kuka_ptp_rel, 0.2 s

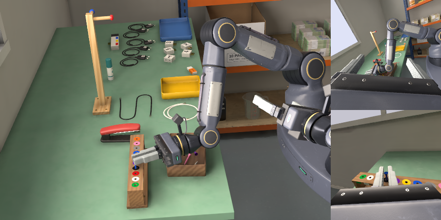R joints -13 63 4 99 12 -67 154, 665 -29 947, 99 10 -8, 10 -99 -1, 10. L joints 12 -3 -21 115 60 96 33, 341 203 1196, 23 -97 -7, -89 -18 -41, 110. Torso joints 509. Camera 790 1141 1789, -16 -85 -50, -97 22 -7

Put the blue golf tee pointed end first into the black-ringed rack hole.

R: PTP_REL {A1 0.19, A2 0.43, A3 0.05, A4 -0.18, A5 0.06, A6 0.23, A7 0.00}
R: GRIP(7.2)
